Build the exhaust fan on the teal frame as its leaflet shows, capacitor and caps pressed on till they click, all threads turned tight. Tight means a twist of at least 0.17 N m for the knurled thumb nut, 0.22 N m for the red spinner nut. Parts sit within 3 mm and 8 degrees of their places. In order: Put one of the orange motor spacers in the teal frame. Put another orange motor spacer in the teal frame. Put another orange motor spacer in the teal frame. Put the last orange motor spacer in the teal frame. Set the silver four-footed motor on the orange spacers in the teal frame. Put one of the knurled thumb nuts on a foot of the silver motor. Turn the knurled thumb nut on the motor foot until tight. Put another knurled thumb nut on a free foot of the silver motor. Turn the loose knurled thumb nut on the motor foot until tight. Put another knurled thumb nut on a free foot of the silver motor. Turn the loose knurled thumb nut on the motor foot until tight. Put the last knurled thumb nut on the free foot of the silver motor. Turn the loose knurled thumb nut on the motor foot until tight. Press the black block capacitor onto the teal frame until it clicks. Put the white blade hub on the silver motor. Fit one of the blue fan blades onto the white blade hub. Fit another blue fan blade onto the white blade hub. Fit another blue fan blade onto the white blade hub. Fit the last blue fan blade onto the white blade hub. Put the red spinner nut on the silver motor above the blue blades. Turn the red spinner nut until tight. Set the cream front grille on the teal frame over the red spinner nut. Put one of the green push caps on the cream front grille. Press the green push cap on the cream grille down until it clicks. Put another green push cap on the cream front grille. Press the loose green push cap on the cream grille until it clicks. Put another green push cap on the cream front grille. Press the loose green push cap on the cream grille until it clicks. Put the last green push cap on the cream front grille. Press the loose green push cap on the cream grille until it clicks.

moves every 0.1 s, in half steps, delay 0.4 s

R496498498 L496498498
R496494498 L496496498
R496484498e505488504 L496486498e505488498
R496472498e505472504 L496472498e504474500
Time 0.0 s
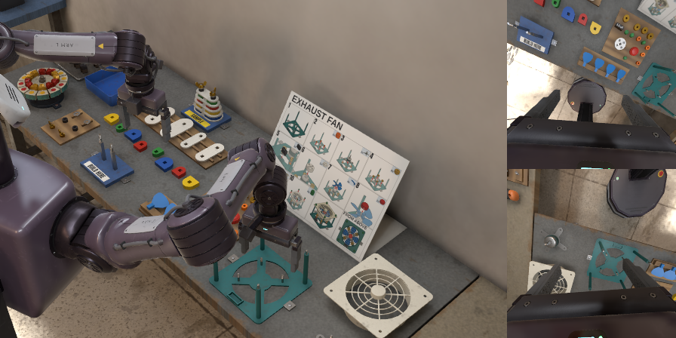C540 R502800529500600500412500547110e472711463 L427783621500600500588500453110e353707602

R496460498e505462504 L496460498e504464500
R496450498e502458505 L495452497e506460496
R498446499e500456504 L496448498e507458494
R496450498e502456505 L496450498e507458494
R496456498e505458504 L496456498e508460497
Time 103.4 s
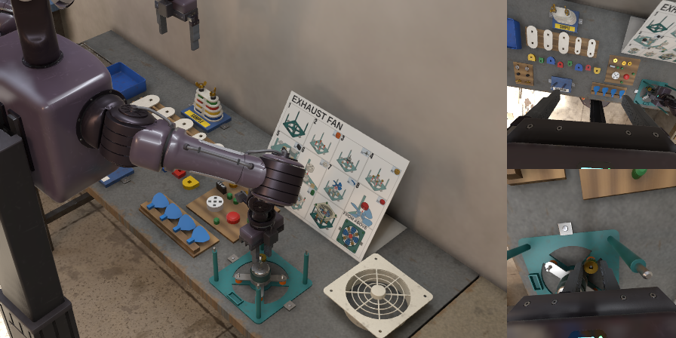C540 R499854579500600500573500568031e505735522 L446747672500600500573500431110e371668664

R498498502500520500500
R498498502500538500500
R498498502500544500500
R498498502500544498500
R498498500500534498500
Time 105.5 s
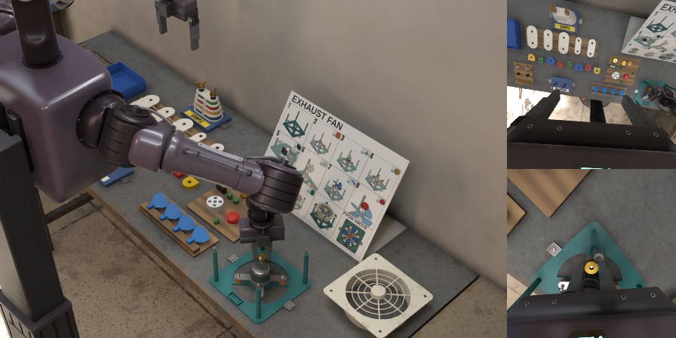C540 R498854579500600500600500507023e503738520 L446747672500600500573500431110e371668664

R498498500500502500511
hold
hold
hold
hold
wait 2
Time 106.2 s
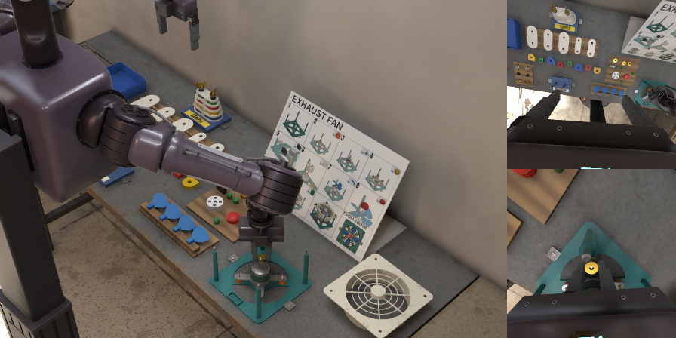C540 R498854579500600500600500497023e503739519 L446747672500600500573500431110e371668664

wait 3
R496498497
hold
R496500499
hold
hold
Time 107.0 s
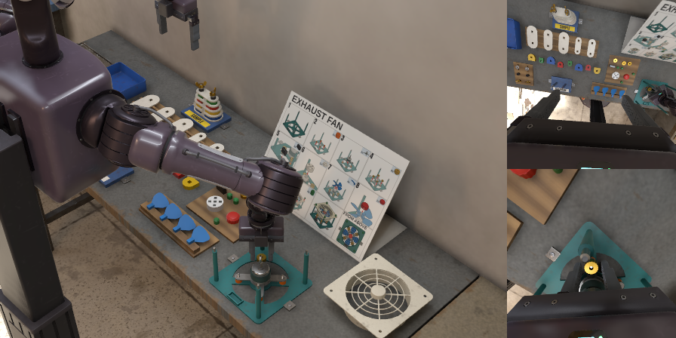C540 R498854579500600500600500497034e503739519 L446747672500600500573500431110e371668664

R498482500
R498464500
R497438504
R494418509
R495406532500496500500
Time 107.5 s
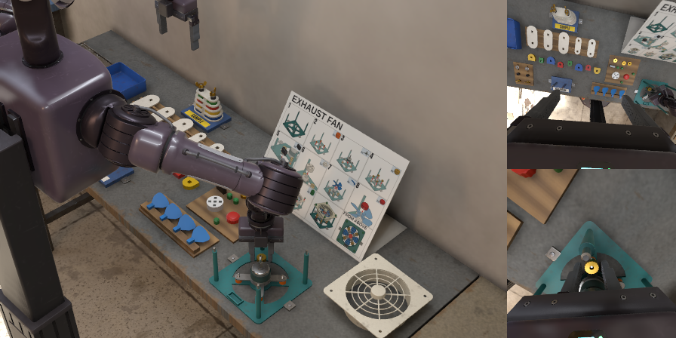C540 R498854578500600500600500497034e503739519 L446747672500600500573500431110e371668664

R493404554500492500500
R492428584500490500500e516484572
R491460608500488500500
R489484620498486500500
R487496622498484500500
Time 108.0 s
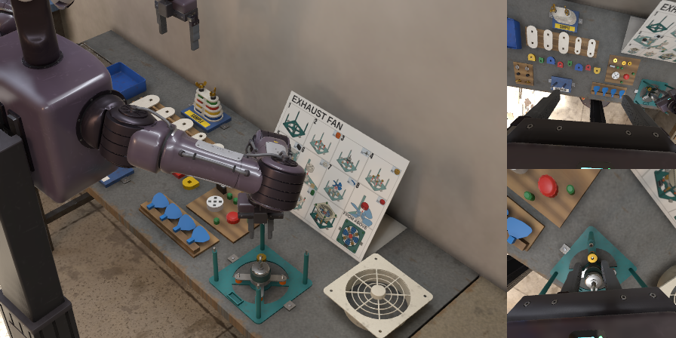C540 R498833583500600500600500499034e504732516 L446747672500600500573500431110e371668664

R487502620500484500500
R488512616502486500500
R489542600502488500500
R493572578500490498500
R496588548500492498500
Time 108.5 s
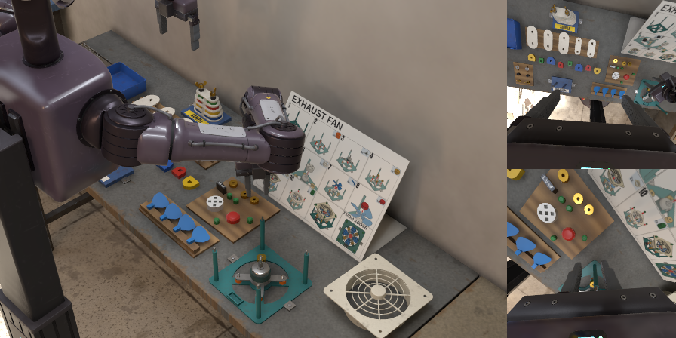C540 R496826614500600499599500512034e506732542 L446747673500600500573500431110e371667664

R498586524
R499566506
R498544498
R499520494
hold
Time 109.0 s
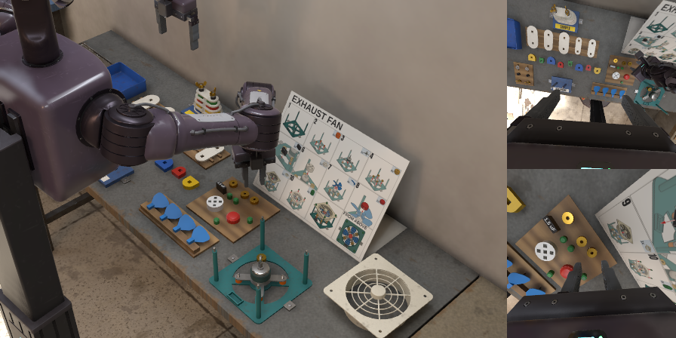C540 R494842636500600499598500521034e496739568 L446747673500600500573500431110e371667664

R500498498
hold
R498500498
hold
hold
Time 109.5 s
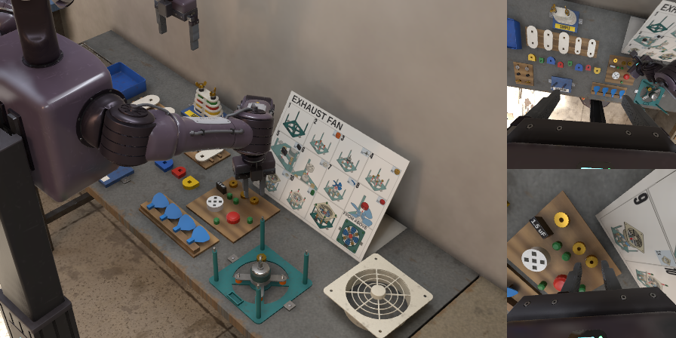C540 R494850636500600500598500521034e492744571 L446747672500600500573500431110e370667664

R499498496
R499498494
hold
hold
hold
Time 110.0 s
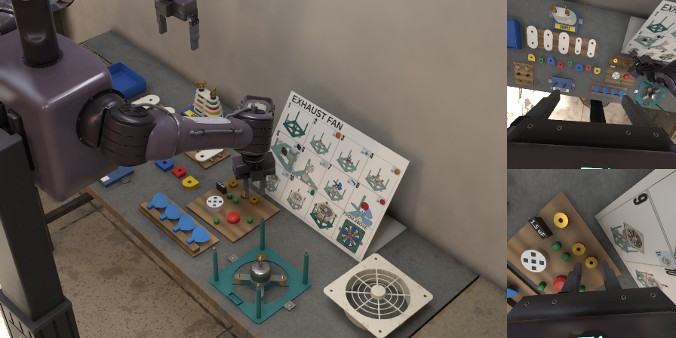C540 R494851636500600500598500521034e492745571 L446747672500600500573500431110e371667664

R498512500
R498524500
R496526497
R498518498
R498512498
R498508498
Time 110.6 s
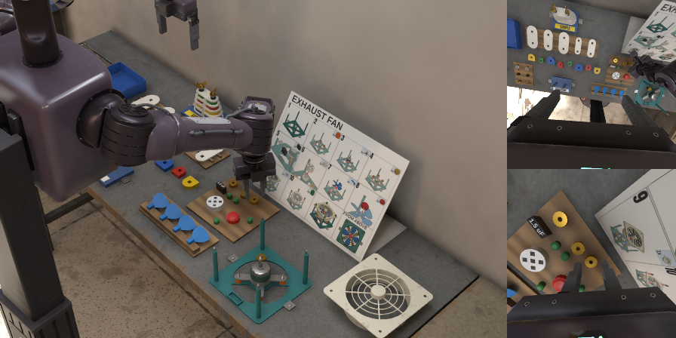C540 R494852636500600500598500521034e491745572 L446747672500600500573500431110e371667664

hold
hold
R498498498500500500476
hold
hold
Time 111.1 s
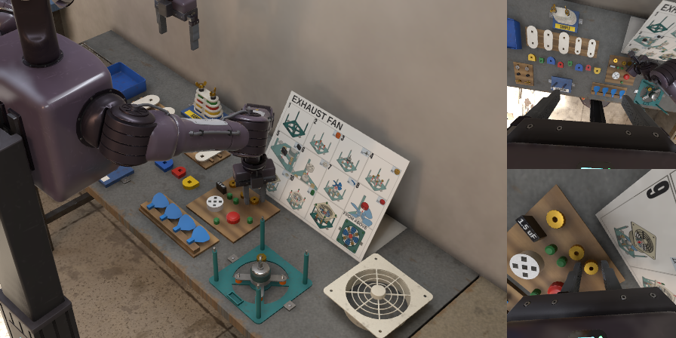C540 R494857636500600500598500521034e489748573 L446747672500600500573500431110e371667664

hold
hold
hold
hold
hold
R498482498
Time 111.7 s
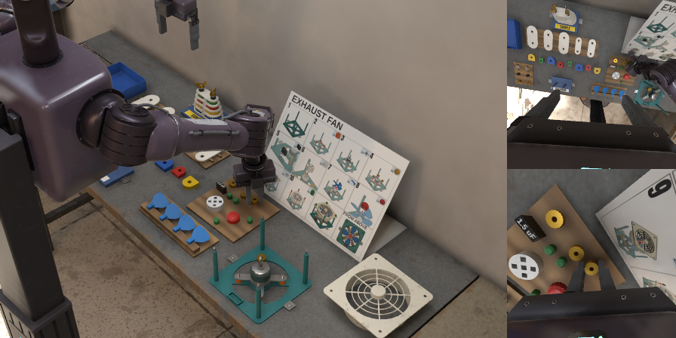C540 R494857636500600500598500521022e489748573 L446747672500600500573500431110e371667664

R499464496
R502444488502504500500
R509434471500512500500
R525450435500528500500
R538476399500542502500
R545494382500548502500
R545498382500550500500
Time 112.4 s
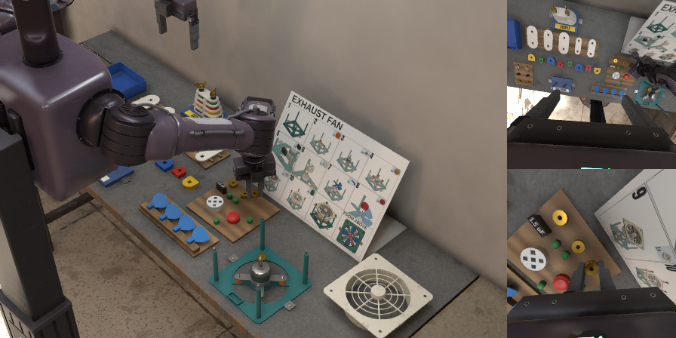C540 R495849635500600501598500519022e493744570 L446747673500600500573500431110e371667664

R541500383500550500500
R536500385500548500500
R528500383500548500500
R519498381500550500500
R507498379498550502500
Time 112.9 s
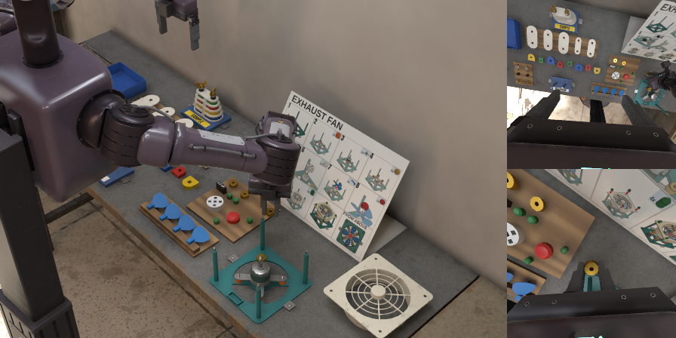C540 R506844607500600501597500477022e503741543 L446747672500600500573500431110e371667664

R498502384500546502500
R495512412500534500500
R495522444500522500500
R496524477
R497522495
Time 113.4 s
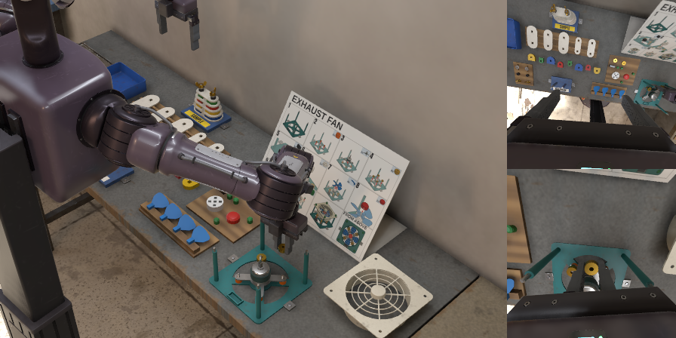C540 R512844574500600500576500435022e502736514 L446747672500600500573500431110e371667664

R496512501
R498502500
hold
hold
hold
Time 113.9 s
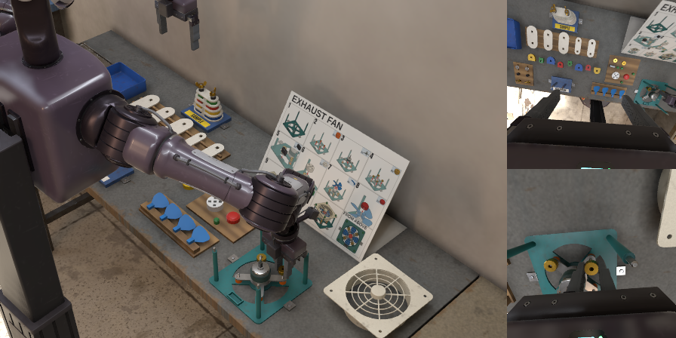C540 R512850563499600500567501425022e500735505 L446747672500600500573500431110e371668664

hold
R497498504
R497498506
hold
hold
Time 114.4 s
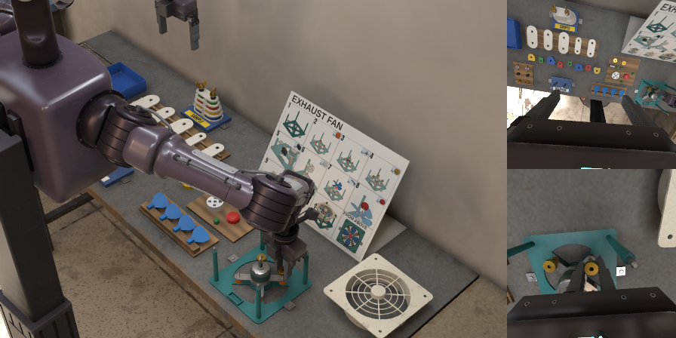C540 R512850563499600501567501425022e500735505 L446747672500600500573500431110e371667664

R496496499
hold
R498500500
R498504500e506500513
R496506499
R496506499
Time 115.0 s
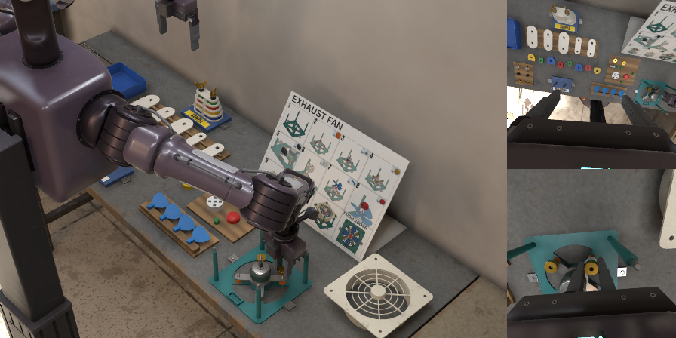C540 R512850564499600500567501426022e500735505 L446747672500600500573500431110e371667664

R496506497498502500500
hold
R498498500500500498500
hold
R498498502
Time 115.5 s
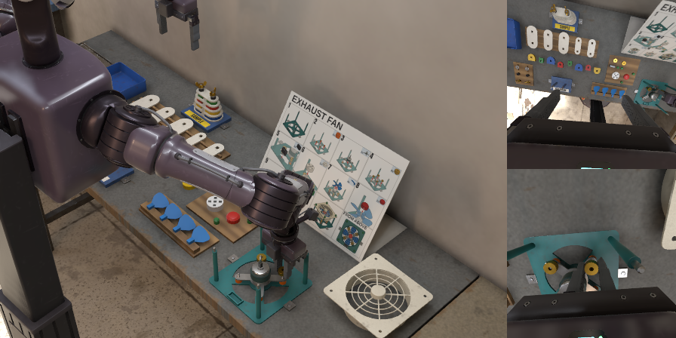C540 R511851564499600500567501425022e500735506 L446747672500600500573500431110e371668664

hold
R496498501
hold
R494498499
R496498497
hold
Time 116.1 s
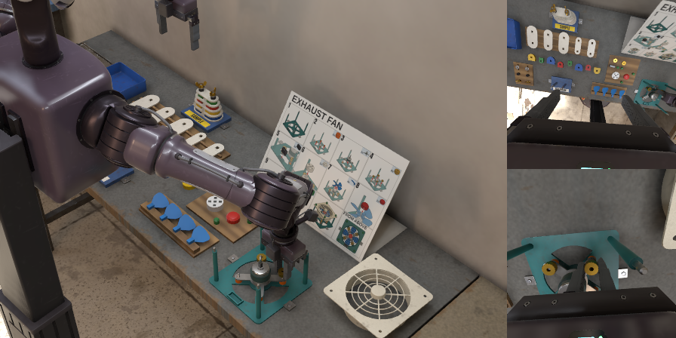C540 R512852564500600500566500425022e500735507 L446747672500600500573500431110e371668664

R498500500
R498502502
R498504502
R498504500
R498504500
R498502502
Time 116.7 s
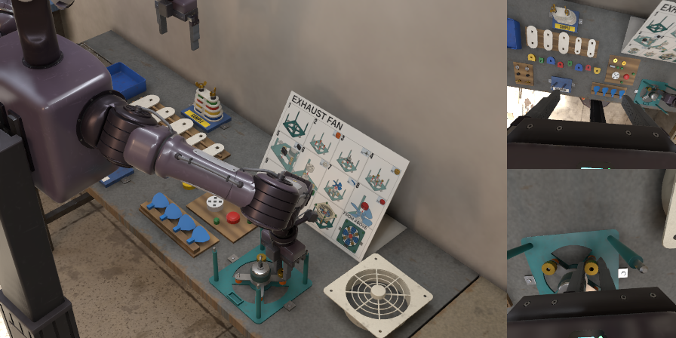C540 R511852564500600500566500425022e500735506 L446747672500600500573500431110e371668664

hold
hold
hold
R496500501500502500500
R496500501500510500500
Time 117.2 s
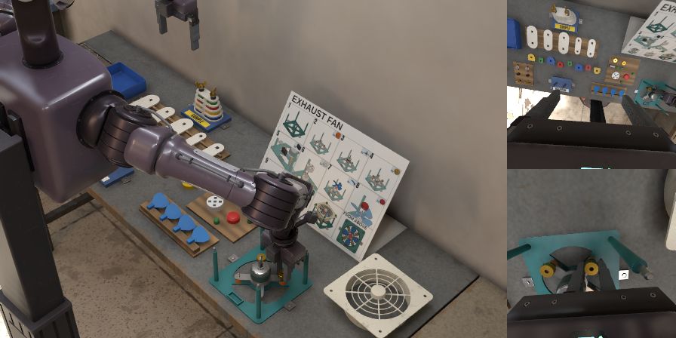C540 R512854564500600500566500425022e500736507 L446747672500600500573500431110e371668664

R496500501502546500500
R496500501502584500500
R496500501500602500500
R496500501500604500500
R498500502502604500500
R498498502502604500500
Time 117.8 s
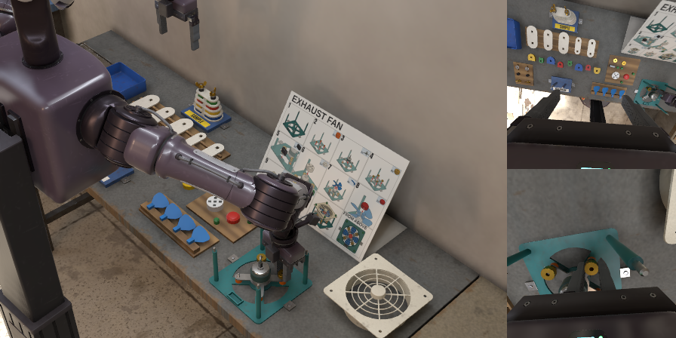C540 R512854564500600500554500416022e500737507 L446747672500600500573500431110e371668663

R498498502500606500500
R498498502500598500510e499506504
R496498501500564500509
R496498501500520500500
R496498499500462500500
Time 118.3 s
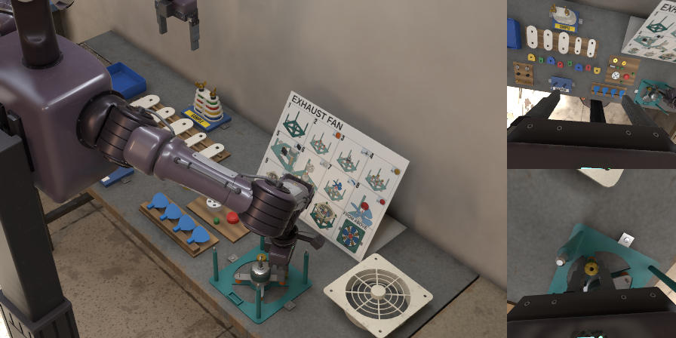C540 R512854564500600500461500408022e499739505 L446747672500600500573500431110e371668663

R498498498500414500500
R498496498500394500500
R498498500500392500500
R498498500500392500500
R498498500502392498500
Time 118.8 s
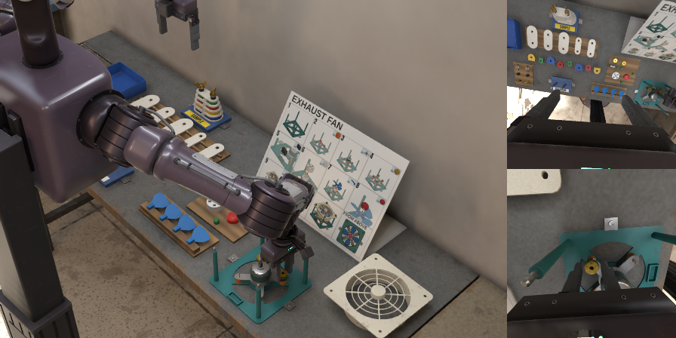C540 R511854564500600500431500427031e499739505 L446747672500600500573500431110e371668664

R498498500502392498500e507490509
R496498499500398500489
R496498501500432500500
R496498499500478500500
R498498500500538500500
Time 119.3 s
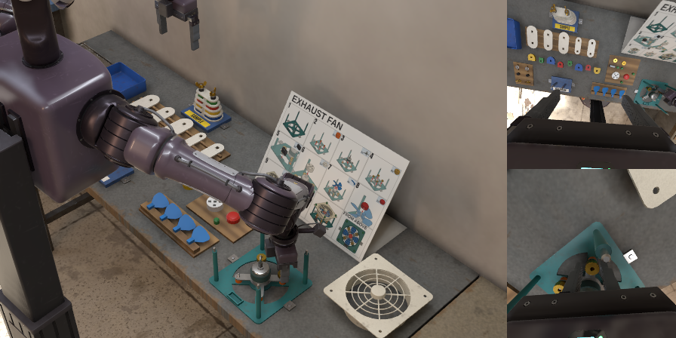C540 R512854564500600500526500403031e499738506 L446747672500600500573500431110e371668664

R496496501500586500500
R496496501500606500500
R496496501500610500497
R496496501500610500500
R496496501500608500500e499506504
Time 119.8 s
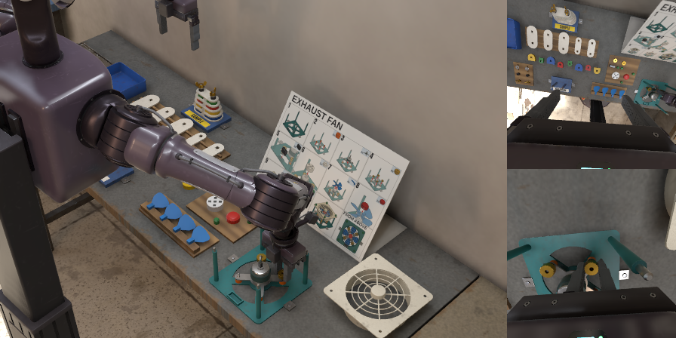C540 R512854564500600500560500420023e500737507 L446747672500600500573500431110e371667664

R496496501500608500500
R496496501500602500508
R496496501500568500500
R496496501500522500500
R496496501500462500500
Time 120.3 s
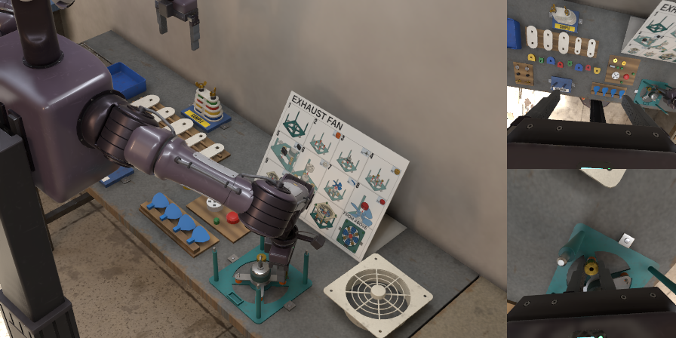C540 R512854564500600500462500407023e499739506 L446747672500600500573500431110e371667664

R496496501500414500500
R498498500500392500500
R498500498500390500500
R500498498500392500500
R498498498500392500500e508490512
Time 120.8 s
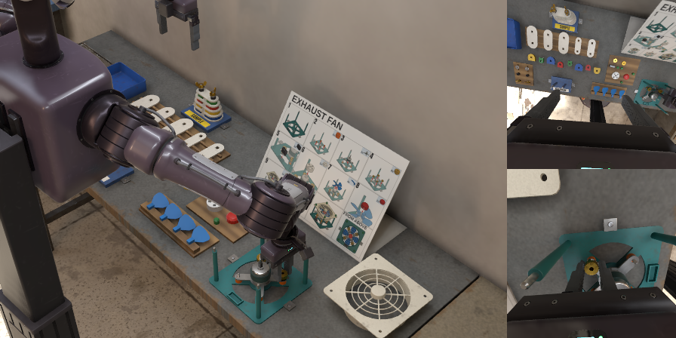C540 R511854564500600500431500428031e498739505 L446747672500600500573500431110e371667664

R498498500500392498500
R498498500500398498490
R496498499500432500500
R496498499500478500500
R498498500500538500500
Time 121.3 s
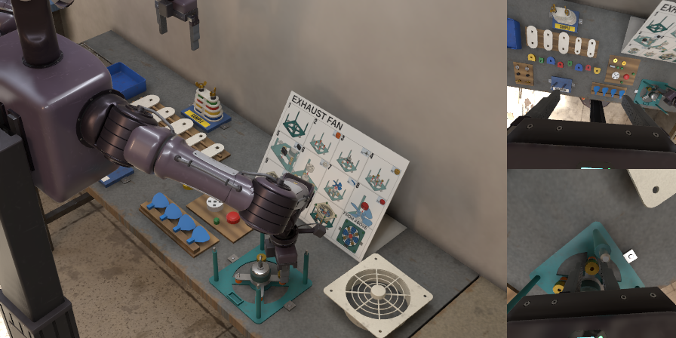C540 R511854564500600500526500403031e500737507 L446747672500600500573500431110e371667664

R496498501502586500500
R496498501500606500500
R496498501500608500497
R496498501500608500500
R496498501500610500500e500506502
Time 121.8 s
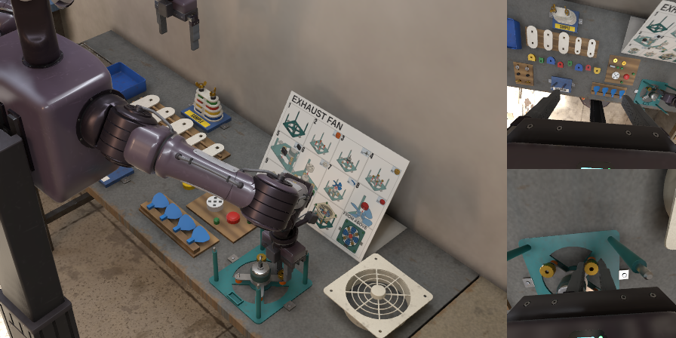C540 R512854564500600500560500420023e500737507 L446747672500600500573500431110e371667664

R496498501500610500500
R496498501500602500508
R496498501500566500500
R496498501500520500500
R496498501500462500500
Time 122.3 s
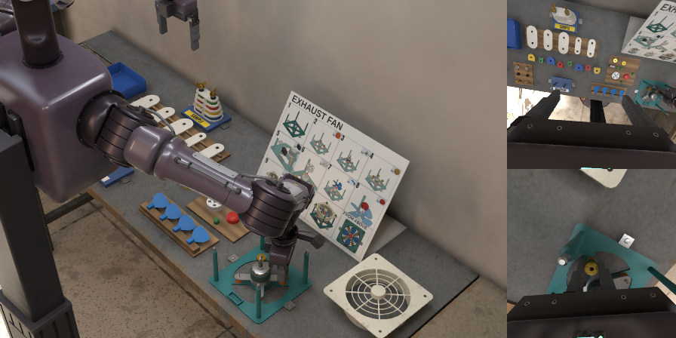C540 R512854564500600500462500407023e499739506 L446747672500600500573500431110e371668664

R498498500500414500500
R498498500500394500500
R498498498500392500500
R498498500500392500500e508490512
R498498500500392500500
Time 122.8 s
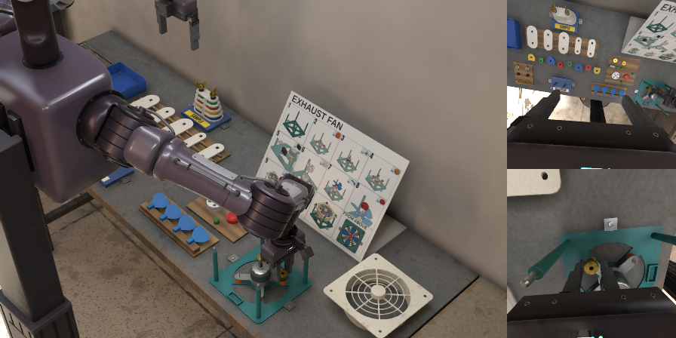C540 R511854564500600500431500427031e498740505 L446747672500600500573500431110e371668664

R498496500500392500500
R496498499500398500490
R496498499502432500500
R498498500502478500500
R498498500500538500500
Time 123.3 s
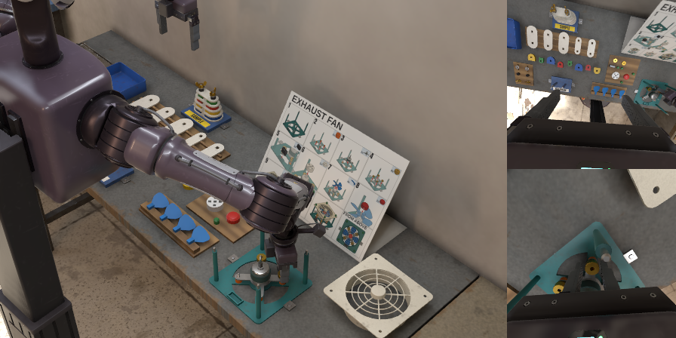C540 R512854564500600500526500403031e500737507 L446747672500600500573500431110e371668663

R498498500500586500500
R496498501500606500497
R496498501500610500500
R496498501500608500500e499506504
R496498501500608500500
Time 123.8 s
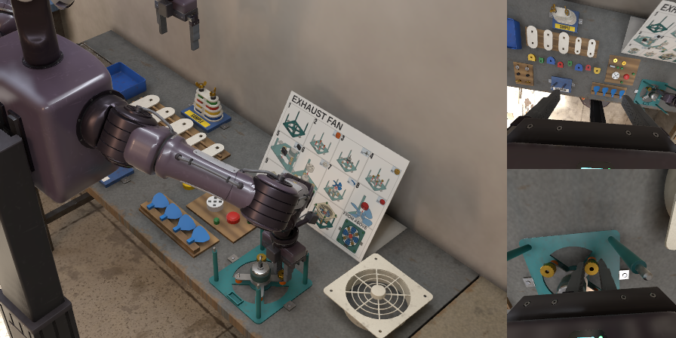C540 R512854564499600500560500420023e500737507 L446747672500600500573500431110e371668663

R496498501500608500500
R496498501500602500508
R496498501500566500500
R496498501500528500500
R496498501500508500500
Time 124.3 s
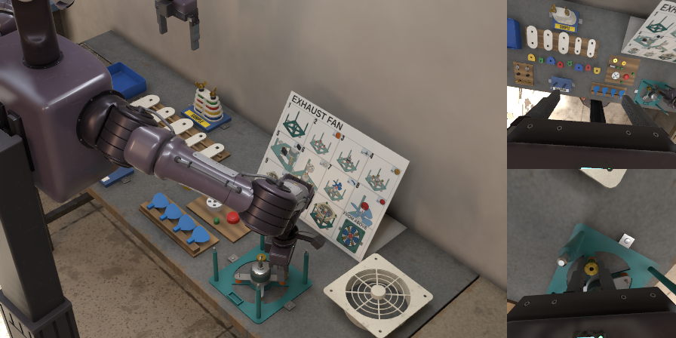C540 R512854564500600500463500407023e499738505 L446747672500600500573500431110e371668664

hold
hold
hold
hold
hold
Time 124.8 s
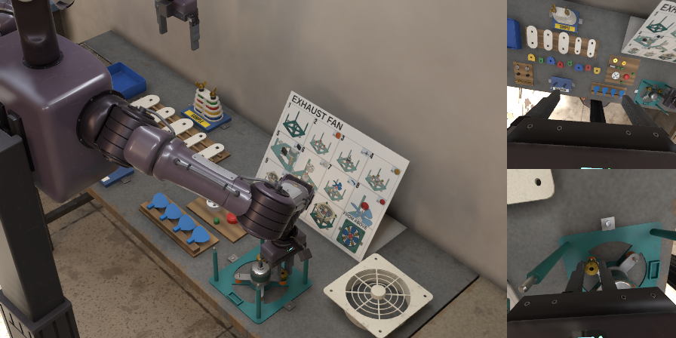C540 R511854564500600500421500439031e498740505 L446747672500600500573500431110e371668664

hold
hold
R498498498
hold
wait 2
R498498500500454500500
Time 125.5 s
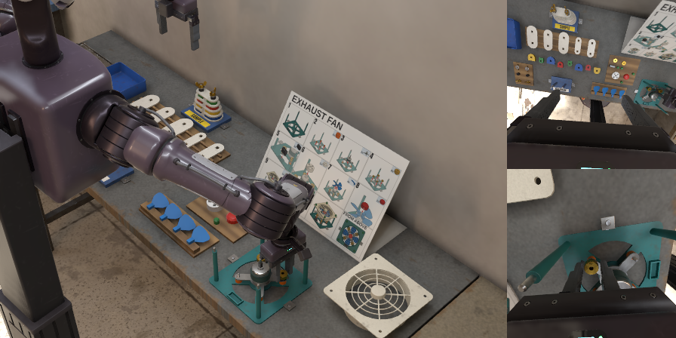C540 R511854564500600500421500438031e498740505 L446747672500600500573500431110e371668664

R498498500500408500500
R498496502500394500500
R496498501500392500500e508492514
R496498499500392500500
R498498500500392498500
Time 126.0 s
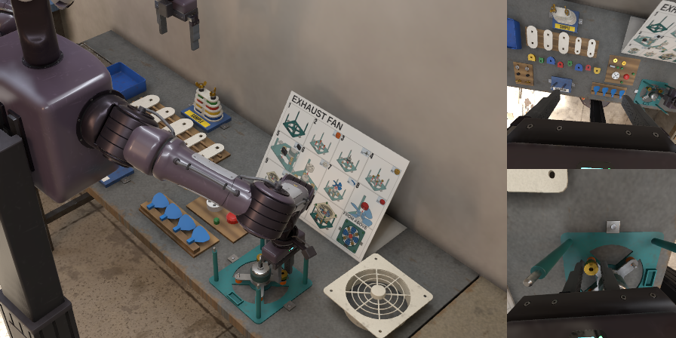C540 R512854563500600500438500421031e498739505 L446747672500600500573500431110e371668664

R498498500500390498500
R496498497500398500490
R496498499500434500500
R498498500500480500500
R498498502500538500500
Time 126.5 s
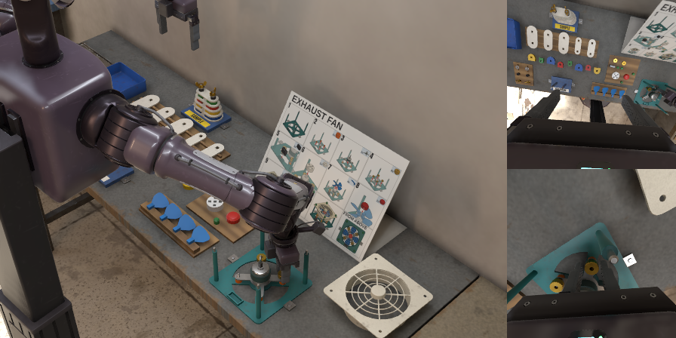C540 R512854564500600500536500407031e500737506 L446747672500600500573500431110e371667664

R498498500500586500500
R498498500500606500500
R496498499500608500497e500504502
R496498499500608500500
R496498499500608500500
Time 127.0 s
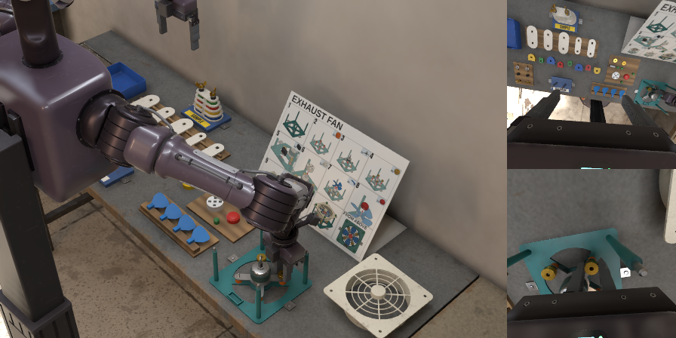C540 R512854564500600500551500414023e500737507 L446747672500600500573500431110e371667664

R496498499500608500500
R496498499500602500508
R498498500500568500500
R498498500500522500500
R498498500500462500500
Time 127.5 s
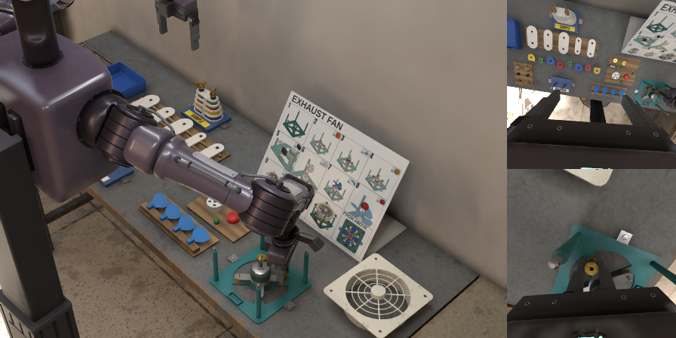C540 R512854564500600500453500412023e499738505 L446747672500600500573500431110e371667664

R498498500500414500500
R498498502500394500500
R496498499500392500500e508490512
R498496500500392498500
R498496500500390498500
